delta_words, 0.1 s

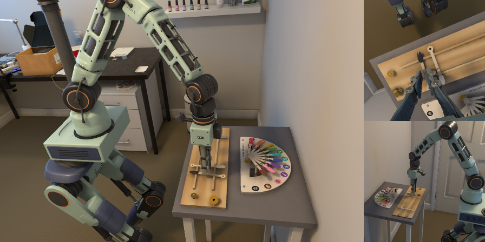R 22 598 645, 0 100 0, 29 0 96, 14. Base. Camera 648, -5 54 84, 100 10 0

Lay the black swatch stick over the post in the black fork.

R right 1 down 4 away 1 tipaway 0 B500500500
